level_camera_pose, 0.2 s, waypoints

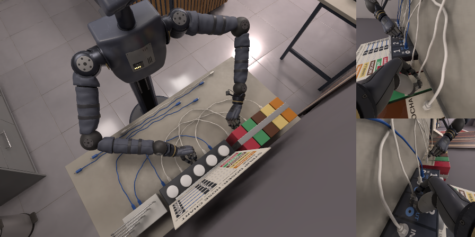R 60 1022 172, 47 66 -59, 78 0 63, 4, tips 18 36 123, 16 64 126, 7 45 62, -11 43 56, -22 42 51. L 321 1022 370, 45 65 -61, 80 1 60, 5, tips 18 -34 124, 16 -62 125, 7 -45 63, -10 -43 56, -22 -42 51. Base. Camera 1937, -2 92 38, 100 2 0
R515756293547566441578500563004t500500500i500500500m500500500r500500500l500500500 L580756342545565439580501560005t500500500i500500500m500500500r500500500l500500500 B500500500

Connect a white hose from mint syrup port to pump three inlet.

R515755293547566441578500562009t500495500i500503500m500500501r500500501l501500500 L580755343546565439580501560009t500504500i500496500m500500501r500500501
